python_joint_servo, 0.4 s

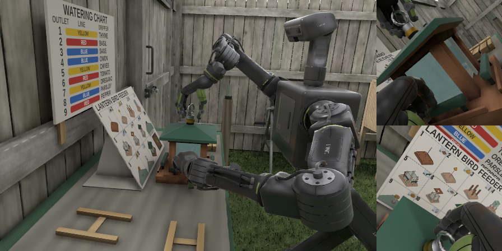R joints 128 17 -99 111 88 -87 100, 416 -1 1047, 1 0 -100, 99 -13 1, 38, tips 15 20 124, 21 73 126, 4 73 125, -13 74 121, -28 76 109. L joints 63 65 -81 114 139 -24 -71, 420 98 868, 17 -55 -82, -25 78 -57, 25, tips 16 -19 107, 17 -75 108, 6 -43 74, -10 -40 66, -21 -39 60. Torso joints 330. Base. Camera 415 971 1271, 1 -97 -26, -100 -2 4
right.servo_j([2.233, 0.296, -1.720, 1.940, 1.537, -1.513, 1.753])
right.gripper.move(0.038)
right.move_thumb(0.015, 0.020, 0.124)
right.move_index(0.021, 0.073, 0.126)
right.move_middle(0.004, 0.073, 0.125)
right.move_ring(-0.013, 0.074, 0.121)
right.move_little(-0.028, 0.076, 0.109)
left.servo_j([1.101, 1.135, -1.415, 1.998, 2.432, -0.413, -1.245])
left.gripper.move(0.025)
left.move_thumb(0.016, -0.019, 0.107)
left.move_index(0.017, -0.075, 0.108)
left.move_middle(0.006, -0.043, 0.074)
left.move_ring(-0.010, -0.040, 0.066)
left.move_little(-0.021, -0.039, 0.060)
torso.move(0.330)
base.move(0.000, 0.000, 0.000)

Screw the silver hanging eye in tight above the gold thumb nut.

right.servo_j([2.063, 0.554, -1.593, 1.998, 1.558, -1.149, 0.869])
right.move_little(-0.028, 0.075, 0.109)
left.servo_j([1.099, 1.129, -1.435, 1.989, 2.414, -0.414, -1.242])
left.gripper.move(0.010)
left.move_index(0.017, -0.065, 0.108)
left.move_middle(0.006, -0.044, 0.075)
torso.move(0.329)
